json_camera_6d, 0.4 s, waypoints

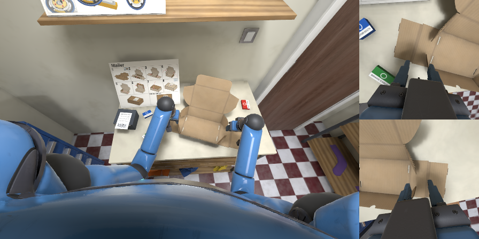R 301 54 799, -3 18 98, 100 7 2, 45. L -41 6 823, 8 32 94, 98 13 -13, 48. Base. Head 8 60. Camera 825, 1 -50 -87
{"right": {"position": [0.301, 0.054, 0.799], "rotation": [0.068, -0.980, 0.186, 0.997, 0.072, 0.017], "gripper": 0.045}, "left": {"position": [-0.041, 0.006, 0.823], "rotation": [0.167, -0.939, 0.300, 0.982, 0.133, -0.132], "gripper": 0.048}, "base": [0.000, 0.000, 0.000], "head": [0.138, 1.048]}

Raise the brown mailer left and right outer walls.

{"right": {"position": [0.368, 0.096, 0.826], "rotation": [0.138, -0.884, 0.446, 0.989, 0.149, -0.011], "gripper": 0.060}, "left": {"position": [-0.101, -0.021, 0.887], "rotation": [0.388, -0.822, 0.416, 0.919, 0.315, -0.237], "gripper": 0.060}, "base": [0.000, 0.000, 0.000], "head": [0.137, 1.048]}
